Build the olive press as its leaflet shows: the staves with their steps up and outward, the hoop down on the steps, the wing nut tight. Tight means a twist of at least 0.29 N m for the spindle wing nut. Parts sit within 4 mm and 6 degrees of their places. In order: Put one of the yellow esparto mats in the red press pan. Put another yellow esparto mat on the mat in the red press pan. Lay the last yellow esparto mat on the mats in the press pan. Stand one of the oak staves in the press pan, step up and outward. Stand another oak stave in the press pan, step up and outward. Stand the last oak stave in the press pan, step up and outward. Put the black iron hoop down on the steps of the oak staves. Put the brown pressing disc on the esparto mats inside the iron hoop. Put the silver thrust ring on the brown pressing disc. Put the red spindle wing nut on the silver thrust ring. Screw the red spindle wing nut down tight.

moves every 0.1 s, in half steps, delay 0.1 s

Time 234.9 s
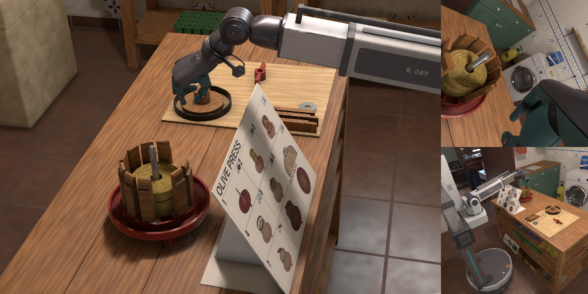C535 R478721616497595530401501489005t515531622i516565622m507536586r492531578l482532570e530676603

R552512579504556498500
R559510575503554501500
R565510569503554501500
R571510564504556498500
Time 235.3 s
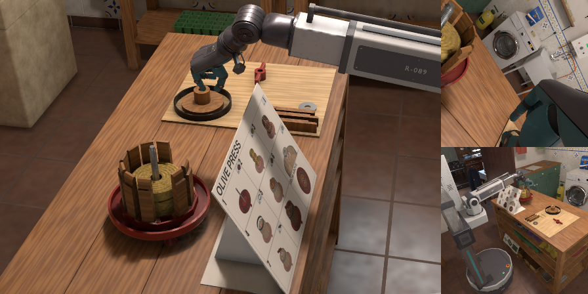C535 R490723632509595529404500529005t515531622i516565622m507536586r492531578l482532570e537678606

R578508555503556496500
R583508548503554496500
R585508543503554496500
R586508540503556496500
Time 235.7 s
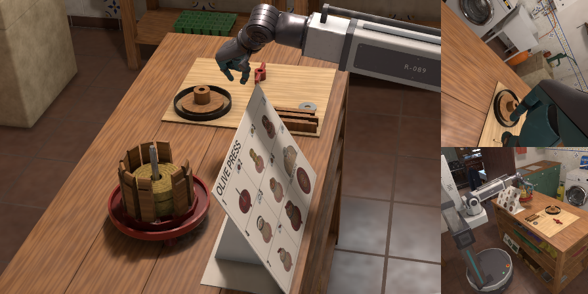C535 R508724642521595524423500564005t515531622i516565622m507536586r492531578l482532570e545679608

R587508539501556497500
R587508539501554497500
R587508539503554496500
R587510539503556496500
